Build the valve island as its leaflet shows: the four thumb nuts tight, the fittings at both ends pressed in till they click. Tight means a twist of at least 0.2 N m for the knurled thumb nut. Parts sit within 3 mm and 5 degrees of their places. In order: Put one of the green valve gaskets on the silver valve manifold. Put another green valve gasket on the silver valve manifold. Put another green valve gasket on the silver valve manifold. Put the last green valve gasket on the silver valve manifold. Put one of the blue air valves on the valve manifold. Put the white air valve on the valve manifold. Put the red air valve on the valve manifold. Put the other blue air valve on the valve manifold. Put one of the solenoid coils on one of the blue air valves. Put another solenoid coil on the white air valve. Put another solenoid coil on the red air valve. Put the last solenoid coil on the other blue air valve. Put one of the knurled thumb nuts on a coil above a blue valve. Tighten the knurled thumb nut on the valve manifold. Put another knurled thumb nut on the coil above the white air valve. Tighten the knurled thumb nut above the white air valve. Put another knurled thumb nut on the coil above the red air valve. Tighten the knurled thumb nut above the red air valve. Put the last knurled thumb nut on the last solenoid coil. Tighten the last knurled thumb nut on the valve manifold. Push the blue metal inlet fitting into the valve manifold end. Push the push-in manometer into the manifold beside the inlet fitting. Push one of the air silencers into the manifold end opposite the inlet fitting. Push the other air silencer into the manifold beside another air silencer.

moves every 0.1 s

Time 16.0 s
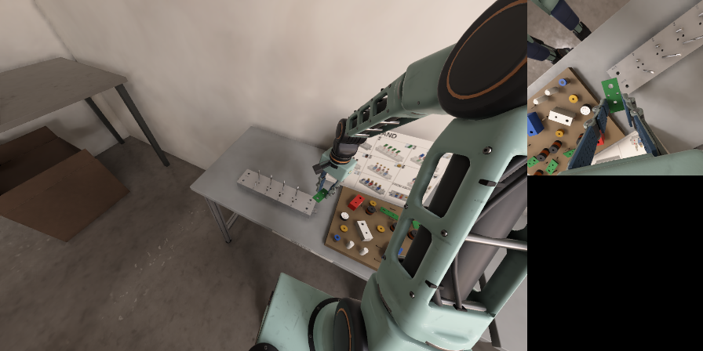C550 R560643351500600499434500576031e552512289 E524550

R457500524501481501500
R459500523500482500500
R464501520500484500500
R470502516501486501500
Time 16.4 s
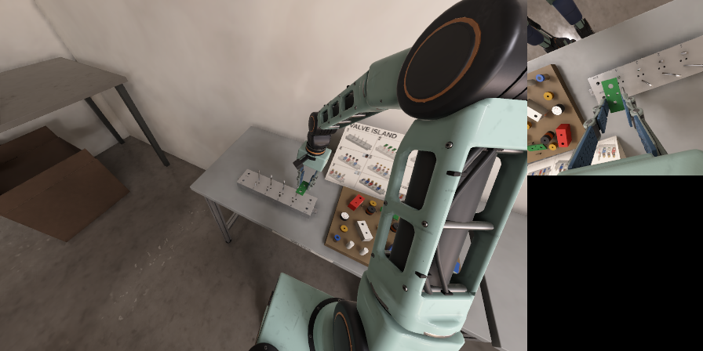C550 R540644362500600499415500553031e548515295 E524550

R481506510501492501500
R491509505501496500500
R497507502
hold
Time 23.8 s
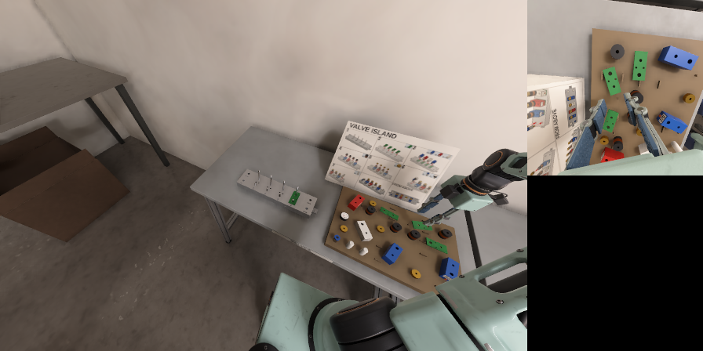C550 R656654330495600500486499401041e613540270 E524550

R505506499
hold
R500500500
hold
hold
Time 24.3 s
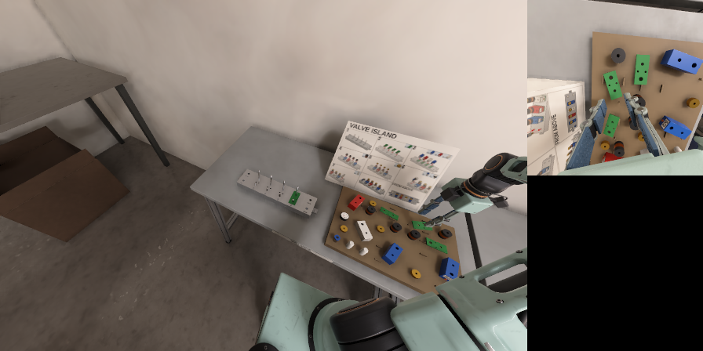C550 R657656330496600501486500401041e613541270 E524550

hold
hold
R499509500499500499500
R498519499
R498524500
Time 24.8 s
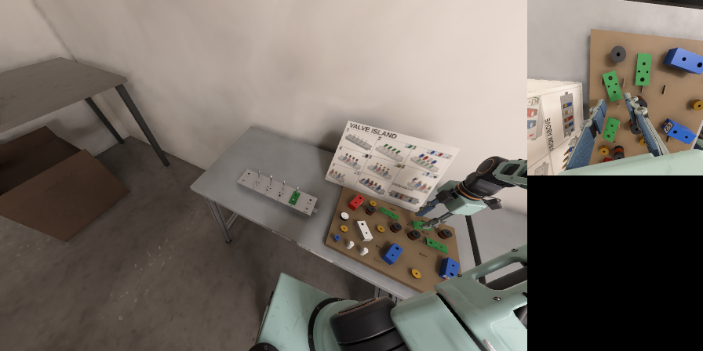C550 R657661329497600500486499401041e614542271 E524550

R499524499
R500520500
R500515501
R501508501
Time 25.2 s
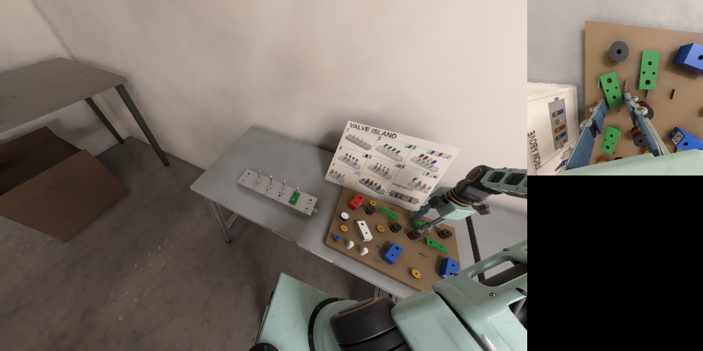C550 R657669330497600500486499401041e616547273 E524550

R500503500
hold
hold
R500501499500500500497
R500501499500500500480
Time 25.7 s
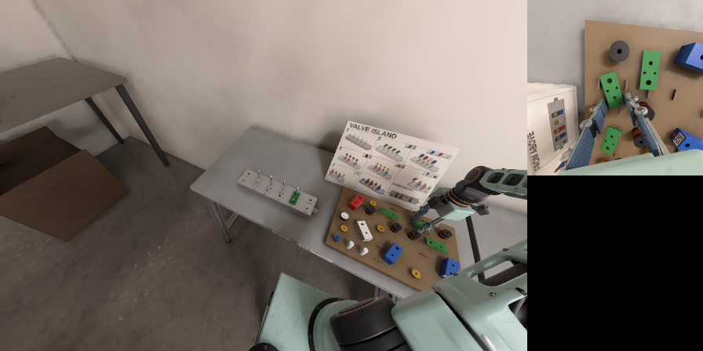C550 R657669330497600500486500401039e616547273 E524550

hold
hold
hold
hold
hold
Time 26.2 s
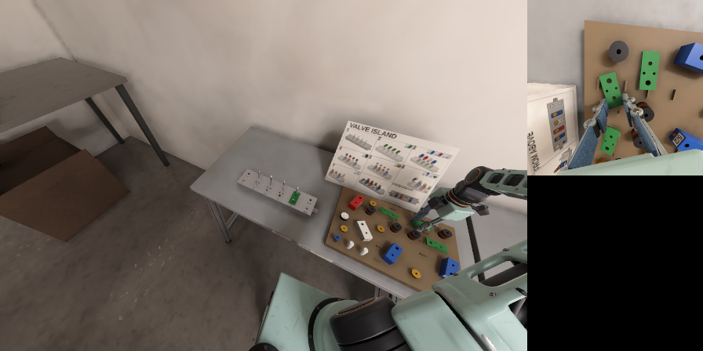C550 R657669329497600500486499401031e616547273 E524550

R500490500
R500480500500501500500
R498472499500503500500
R494474497500506500500
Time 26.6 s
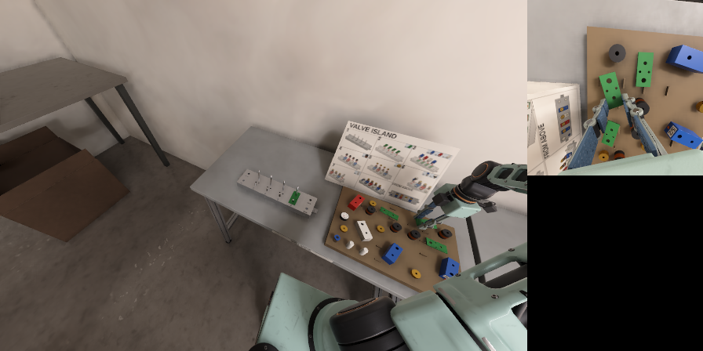C550 R657664329497600500485500401031e614542271 E524550

R490483495500512500500
R487494493499516500500
R485500492499518500500
R485500491500519500500
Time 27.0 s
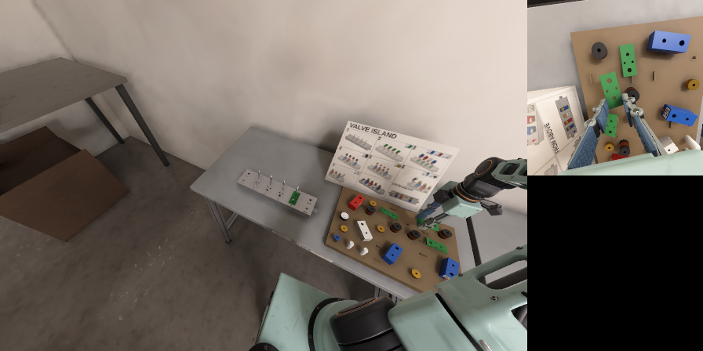C550 R651658326498600500463499407031e609535270 E524550

R485499491500519499500e490487496
R485500491500519500500e490489498
R484501491499518500500e489489501
R485500491499518500500
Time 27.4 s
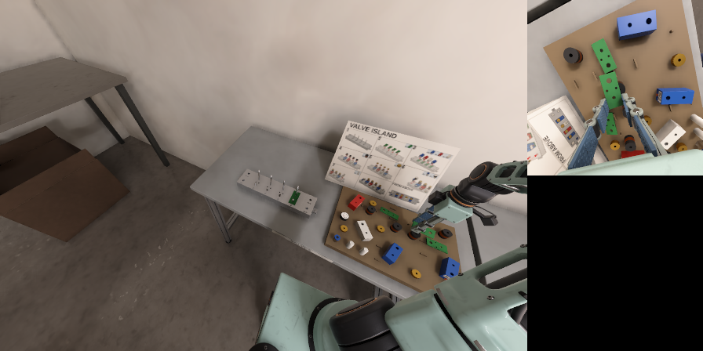C550 R645657323499600501441500419031e604530270 E524550

R485500491499519500500
R485500492500519500500
R485501491500518500500
R485503491499517500500
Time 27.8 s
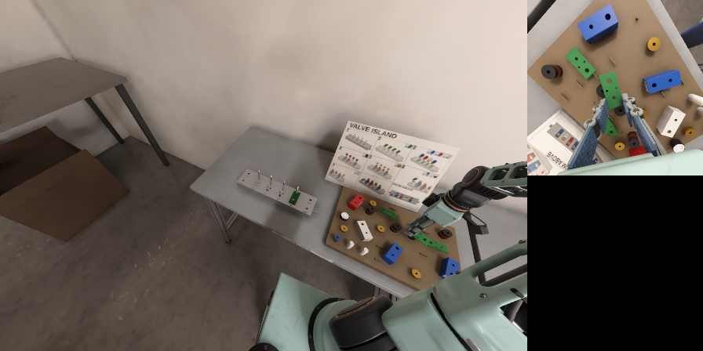C550 R638658318500600500419500442031e599525270 E524550

R487507493499516500500
R489512494499513500500
R492517495500510500500
R495521496500507500500
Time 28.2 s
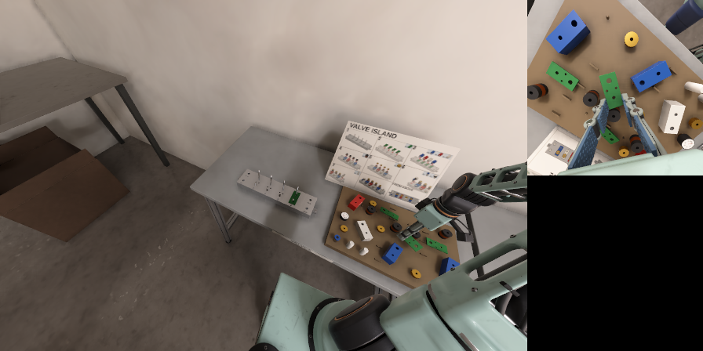C550 R633661316500600499409499458031e598525273 E524550

R497519499
R499514500500501500500
R499508500
hold
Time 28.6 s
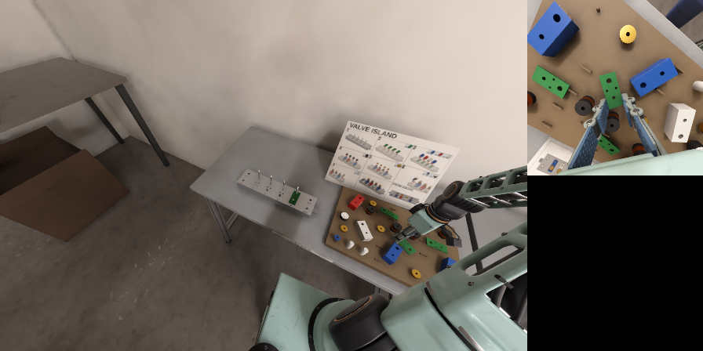C550 R632669315499600499407499463031e600528276 E524550

hold
R500501500500500500514
R500501500500500500511
hold
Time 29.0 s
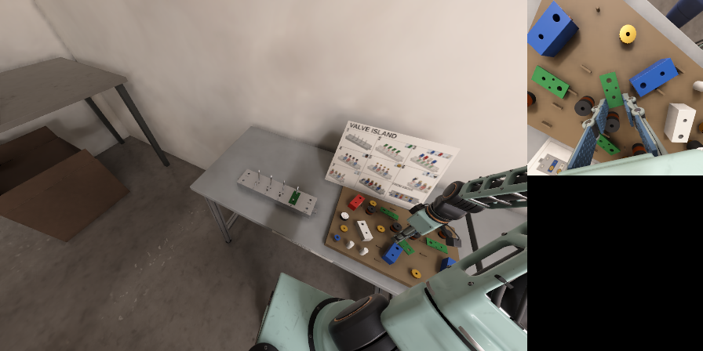C550 R632669315499600499407499463039e600528276 E524550

hold
hold
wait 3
R501500500500500500490
R501500500500500500490
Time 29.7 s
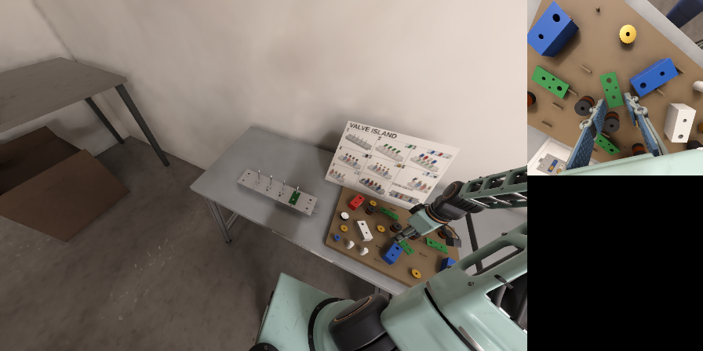C550 R632669315499600499407499463040e600528275 E524550

R500500500500500500482
hold
hold
hold
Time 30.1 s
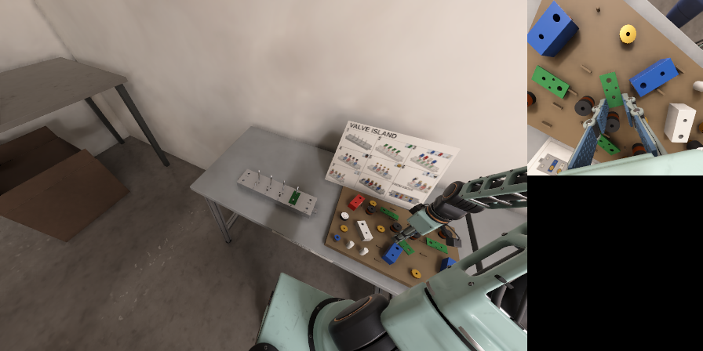C550 R632669315499600499407499463032e600528275 E524550

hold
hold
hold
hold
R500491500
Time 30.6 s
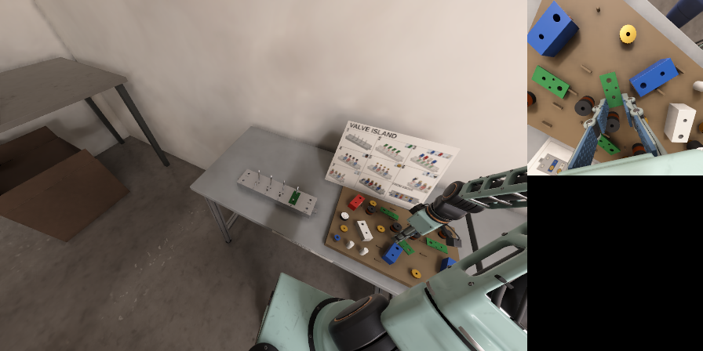C550 R632669315499600499407499463031e600528275 E524550

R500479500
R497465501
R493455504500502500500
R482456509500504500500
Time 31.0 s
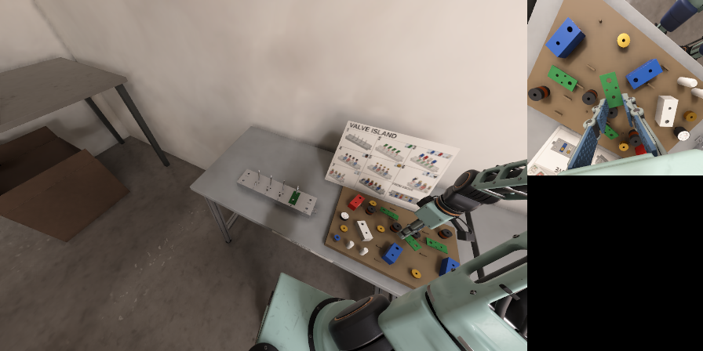C550 R631655316500600500407500464032e593520271 E524550

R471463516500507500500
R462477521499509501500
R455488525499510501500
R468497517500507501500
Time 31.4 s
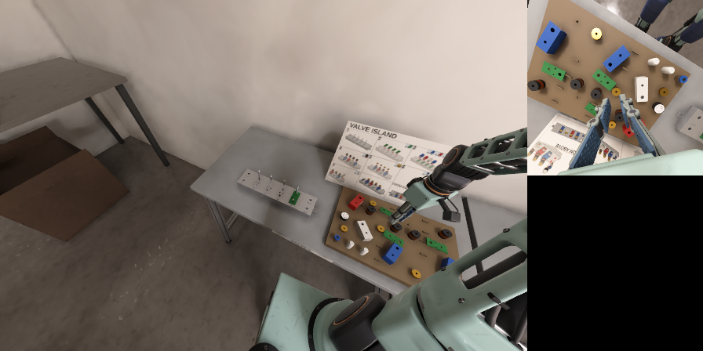C550 R616644324500600499403500476022e580513272 E524550

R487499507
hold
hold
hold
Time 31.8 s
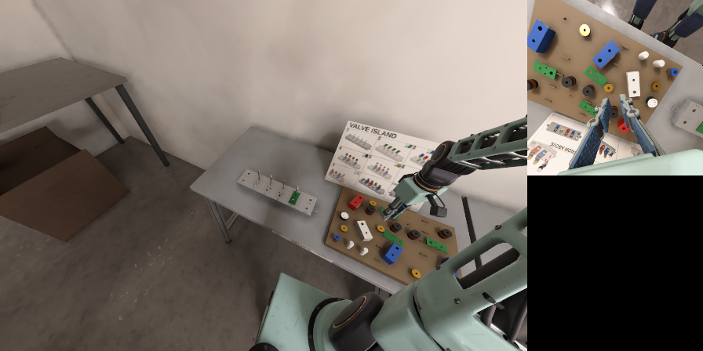C550 R612643326500600500402500478022e579512273 E524550

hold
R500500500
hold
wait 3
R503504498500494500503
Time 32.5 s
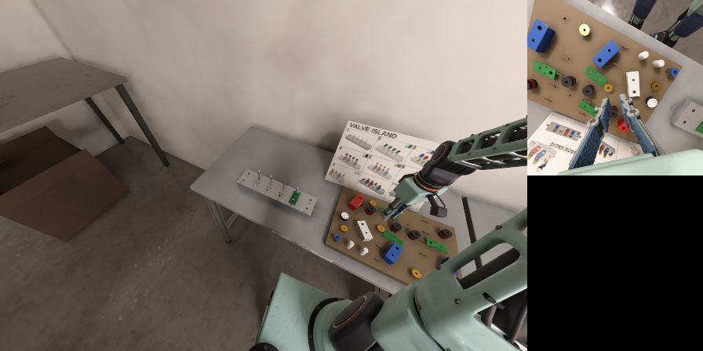C550 R612644326500600500403500477022e579512273 E524550

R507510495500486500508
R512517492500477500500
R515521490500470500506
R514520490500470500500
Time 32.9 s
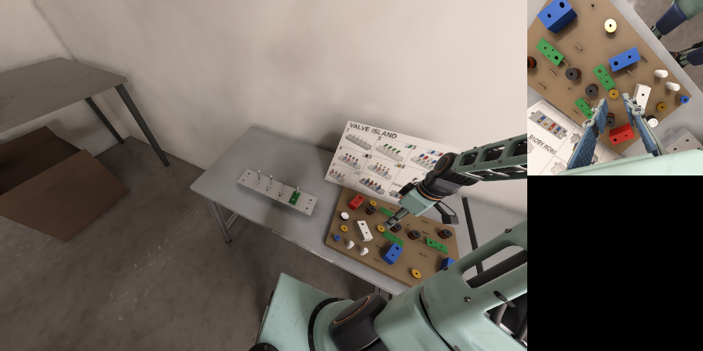C550 R617650323499600499414499449035e586516272 E524550

R512517492500475500500
R509512494500482499500
R506508497500488499500
hold
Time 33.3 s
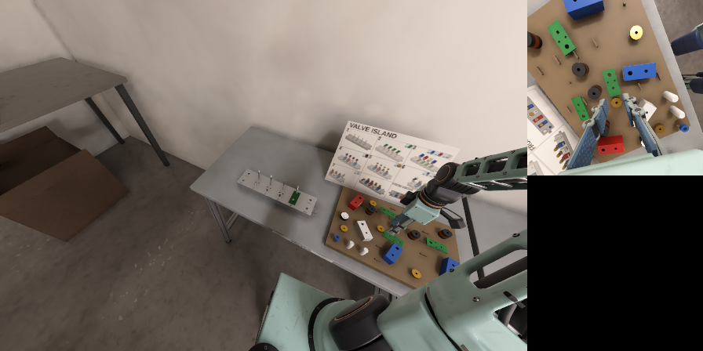C550 R621656320500600499434499425035e591519271 E524550

R501501499500499500500
hold
hold
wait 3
R500509500
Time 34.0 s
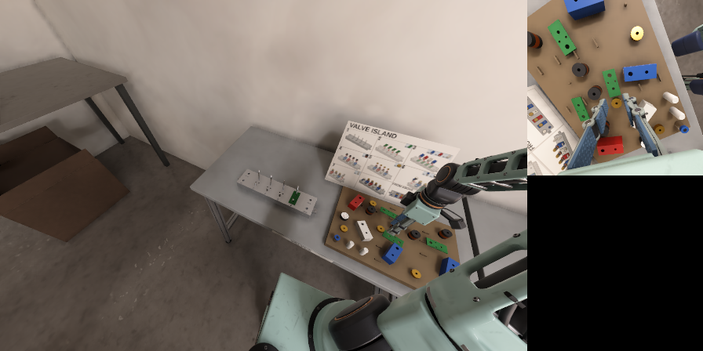C550 R621656320500600499434499425035e592519271 E524550

R500518500
R500523501
R500522501
R500519500
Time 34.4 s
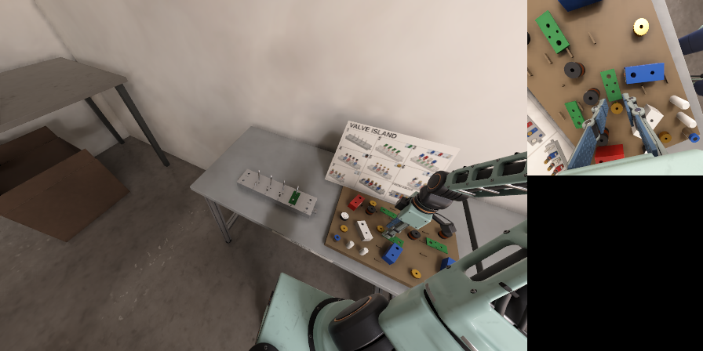C550 R621665320500600499434499425035e596524275 E524550

R500515500501500500500
R500509500
hold
hold
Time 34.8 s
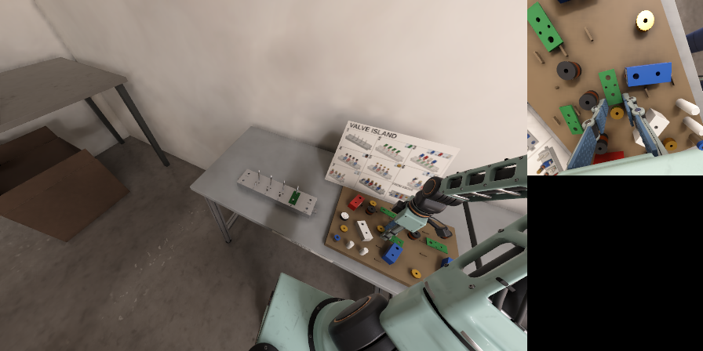C550 R621669320499600500434500425035e598526277 E524550

R500500500500500500487
hold
hold
hold
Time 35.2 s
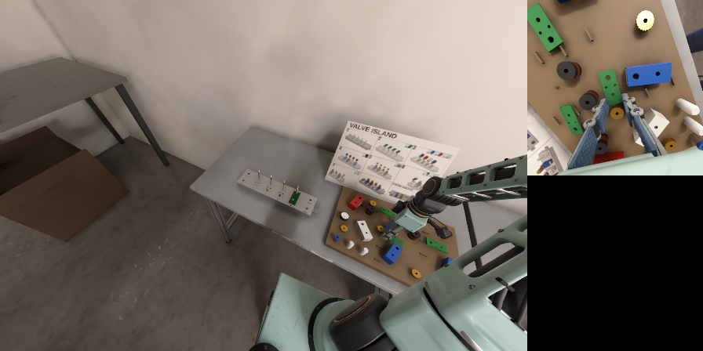C550 R621669320499600500434500425031e597526277 E524550

hold
hold
R500490500
R500478500
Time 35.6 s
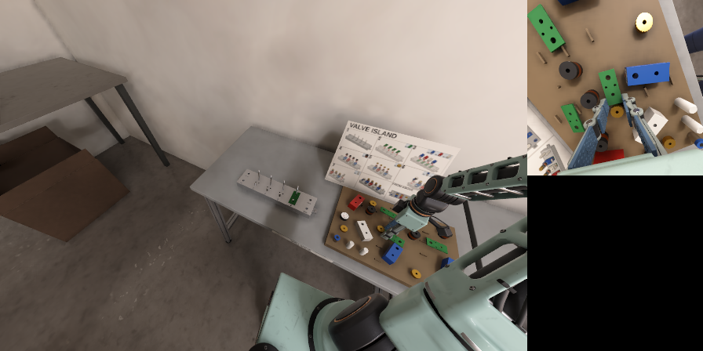C550 R621666320500600500433500425031e597525276 E524550

R497464501500501500500
R492456504500503500500
R482456510499507500500
R471464516499511501500
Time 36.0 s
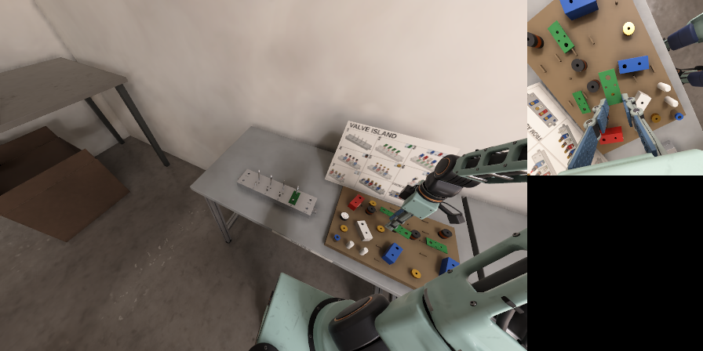C550 R617650322500600500430500429031e587516270 E524550

R461476522500515501500
R456488525500517501500
R455496527500518500500
R454499527500518500500
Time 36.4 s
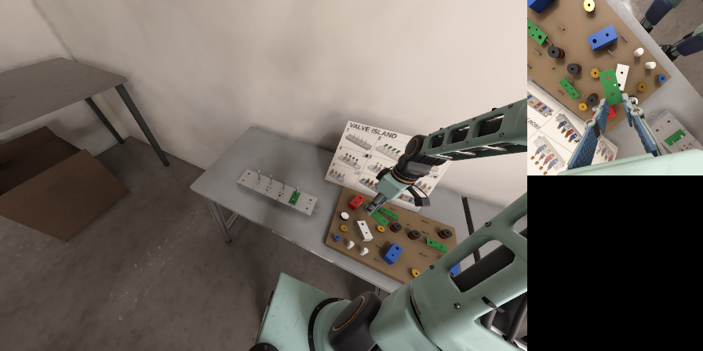C550 R597643334500600500413500451031e576511274 E524550

R453500527501519501500
R453500527501519501500
R455500527500518501500
R455500526500518501500
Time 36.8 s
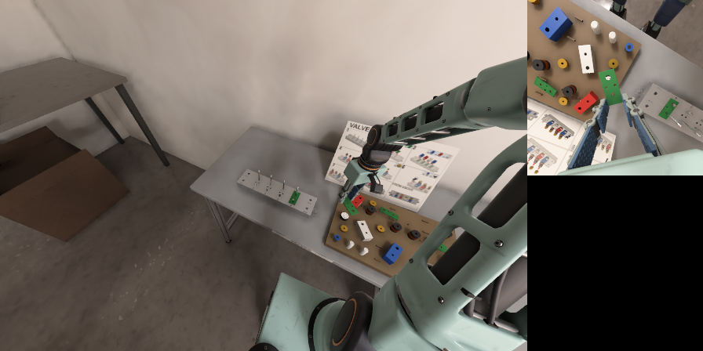C550 R577643345500600500403500477031e567512282 E524550

R454500527501518500500
R453500527501519500500
R454500526500519501500
R453500526500519501500
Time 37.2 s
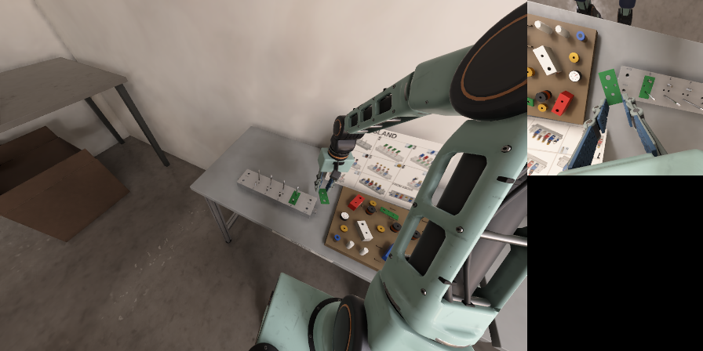C550 R557643357500600499400500505031e558514291 E524550

R454500527501518500500
R453500527501518500500
R454500526500518501500
R455500526500518501500
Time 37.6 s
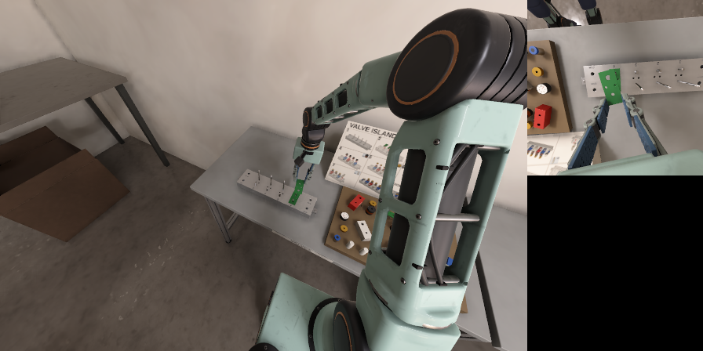C550 R537643368500600499405500532031e549518299 E524550

R461501523501516500500
R467502519501513500500
R479506511501508500500
R491509505501504501500
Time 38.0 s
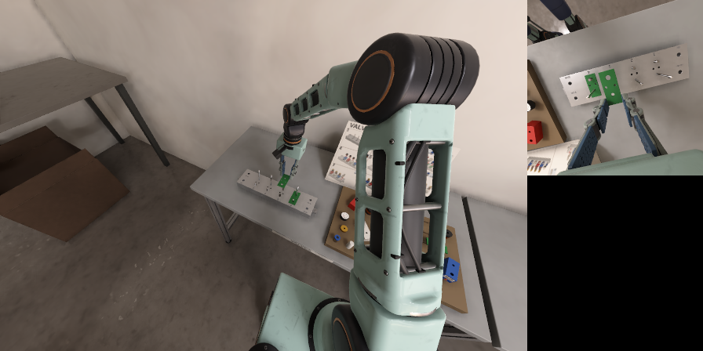C550 R525645375501600500412501547031e541523305 E524550

R498507502
hold
hold
hold
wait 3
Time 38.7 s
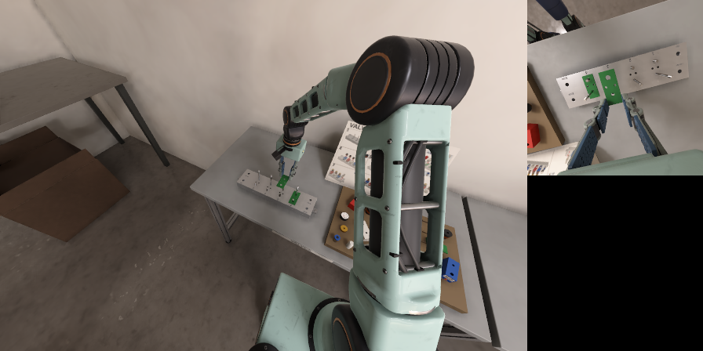C550 R525646376500600500412500548031e541524306 E524550

R500503500e503503503
R500507500499500499500
R500508500
R500507500
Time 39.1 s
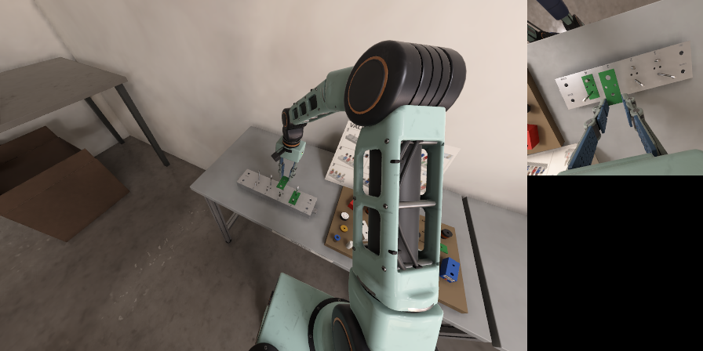C550 R525649376501600499412501548031e541525308 E524550

R500504500
hold
hold
R500507500
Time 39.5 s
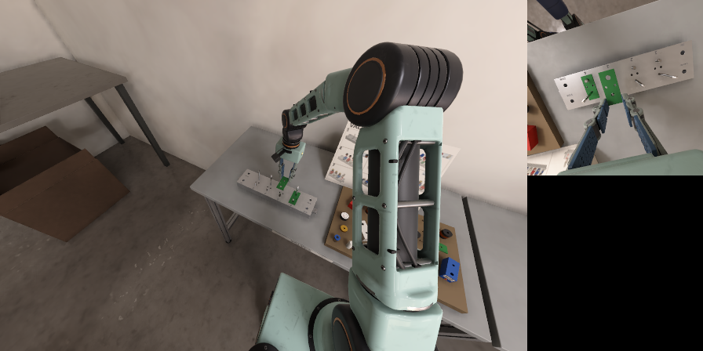C550 R525650376501600500412501548031e541526308 E524550

R500514500
R500518500
R500519500
R500519500
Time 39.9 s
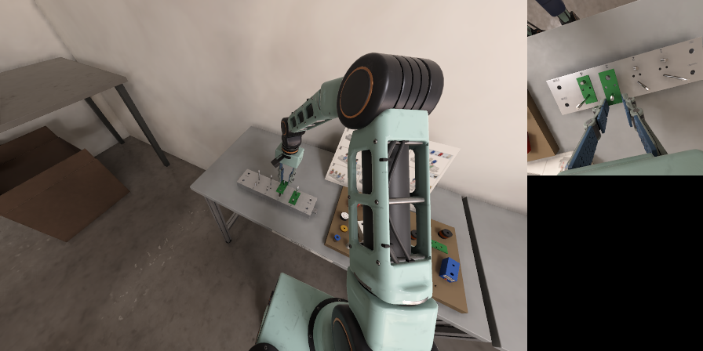C550 R525657376501600499412501548031e540529311 E524550

R500517499
R500513500
R500510500
R500510500
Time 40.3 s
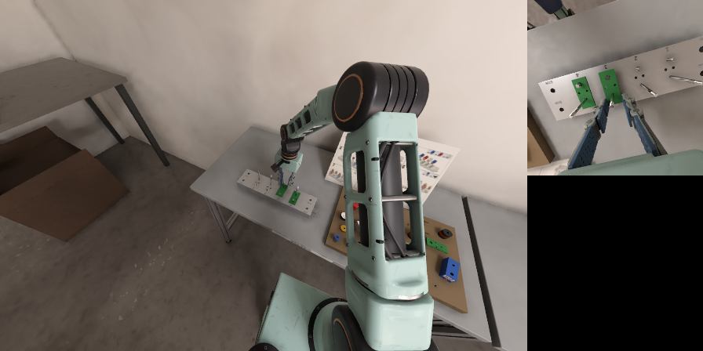C550 R525663376501600499412501548031e540532314 E524550

R500510500
R500509500
R500507500
R500504500
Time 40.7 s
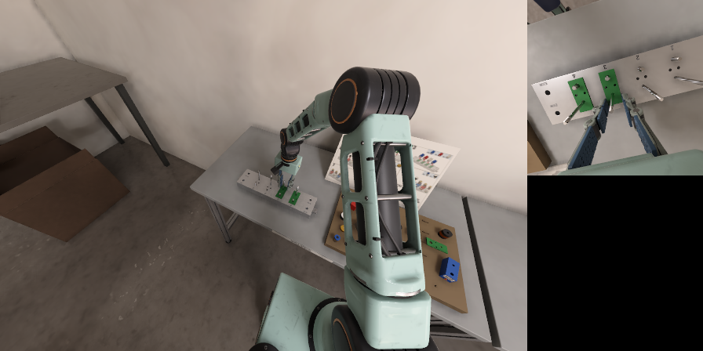C550 R525667375501600499412501548031e540534316 E524550

hold
hold
R500500500500500500515
R500500500500500500510
hold
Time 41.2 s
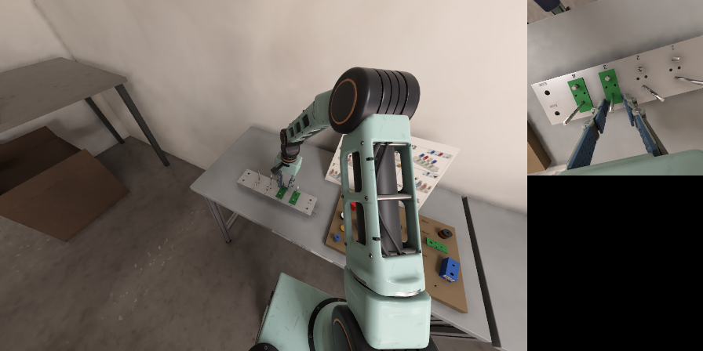C550 R525667375501600499412501548041e539534316 E524550

hold
hold
hold
R500490500
R500477500
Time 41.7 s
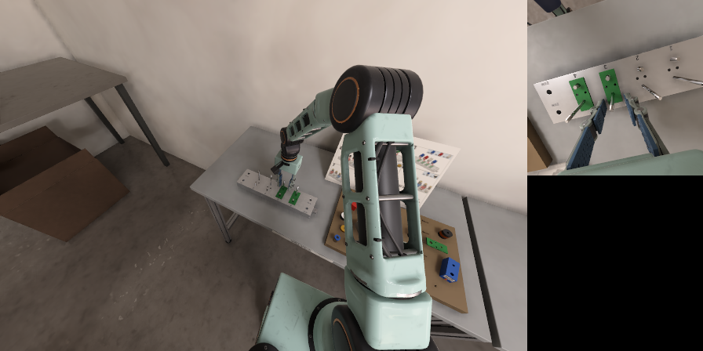C550 R525664375501600500412501548041e540533315 E524550

R500462500
R502454499
R510458495500503500500
R521469490499507500500
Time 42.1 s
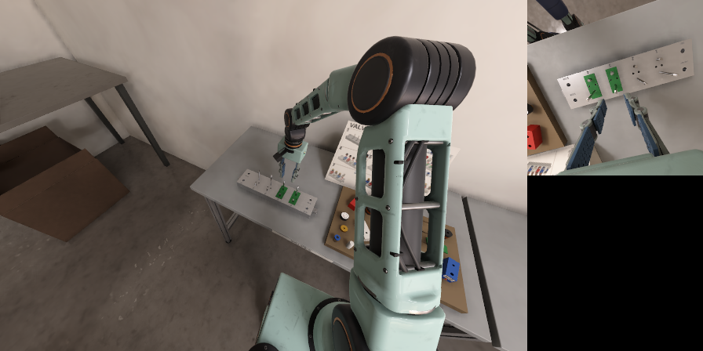C550 R528646374501600500414500551041e541524307 E524550

R534483484499511501500
R545494479499515501500
R550500476498516501500
R551500476498517501500
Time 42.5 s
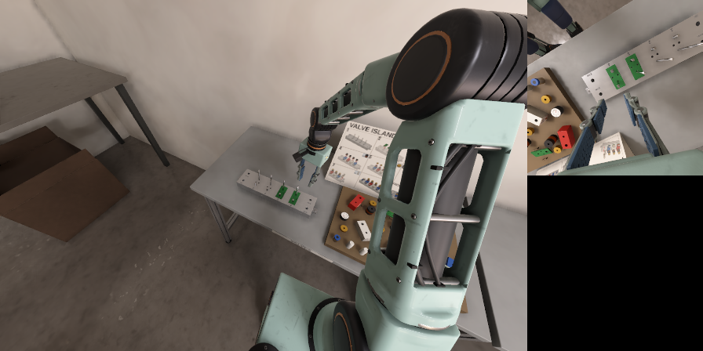C550 R546643365499600499427500568041e548518299 E524550

R550500476499517501500
R551500475499516500500
R549500476499516500500
R549500477499516501500
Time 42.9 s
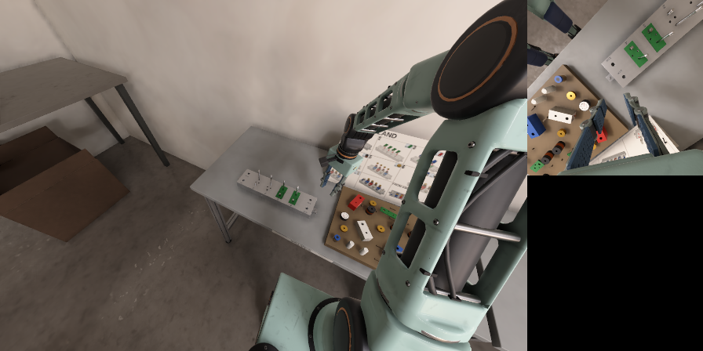C550 R568643355497600498446500584041e555514293 E524550

R550500476499516501500
R551500476499516501500
R550500476499517501500
R550500476499517501500
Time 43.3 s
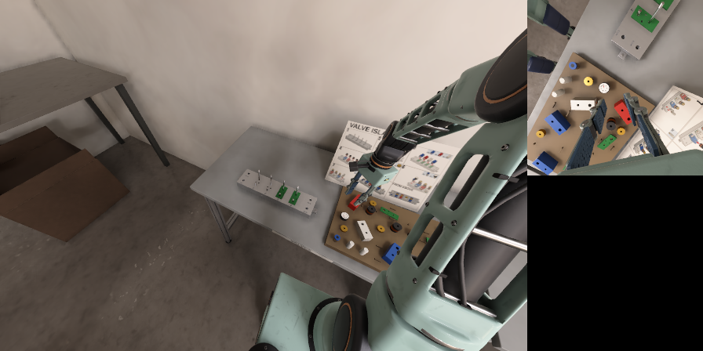C550 R590643344494600498468500595041e563514288 E524550

R550500476499516501500e521502492
R550500476499516501500e522503493
R550501476499516501500e521504494
R549501477500516500500
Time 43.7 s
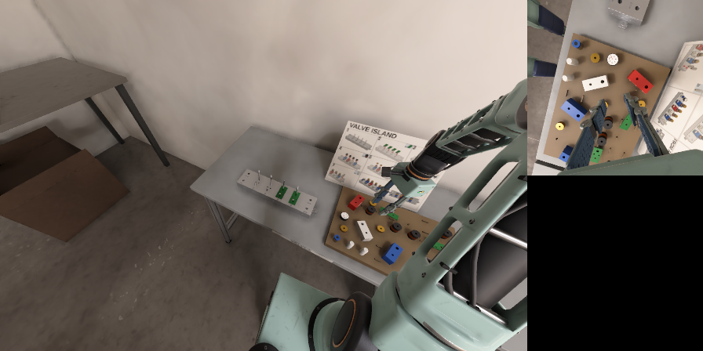C550 R612644334492600499492500600041e572515285 E524550

R550500476500517500500
R549499476500517501500
R550500476500516501500
R551501476500516501500
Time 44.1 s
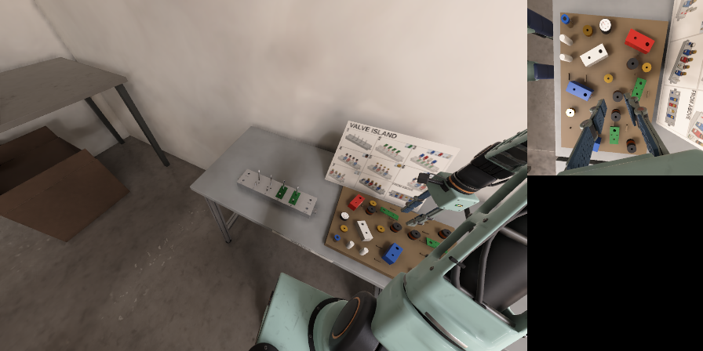C550 R633643324490600501517500599041e582519283 E524550

R550502476500516501500
R550504476500516500500
R548509477500514500500
R546513478500512500500
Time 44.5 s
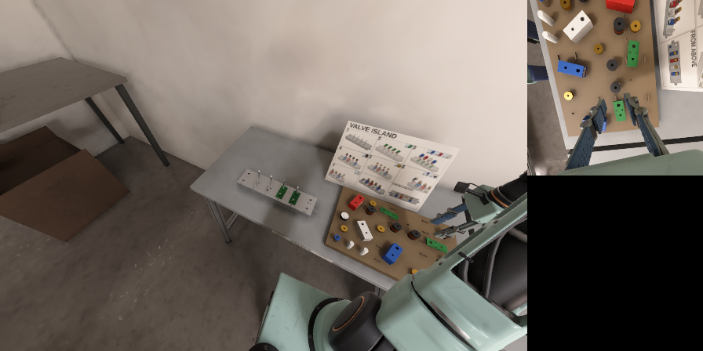C550 R652645315489599503536501593041e593526282 E524550

R540519481500508500500
R530521486501504500500
R520519490500502499500
R512513494
